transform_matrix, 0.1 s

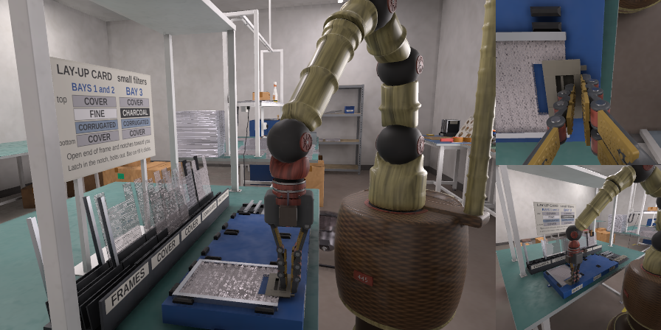R 559 46 814, -1 0 -100, -65 76 1, 7. Base. Camera 1003 461 1152, -63 -76 -17, -77 64 -2
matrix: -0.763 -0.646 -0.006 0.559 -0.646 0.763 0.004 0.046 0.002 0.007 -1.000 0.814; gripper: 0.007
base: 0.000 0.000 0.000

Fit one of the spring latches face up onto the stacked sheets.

matrix: -0.776 -0.631 -0.007 0.564 -0.631 0.776 0.003 0.042 0.003 0.007 -1.000 0.813; gripper: 0.000
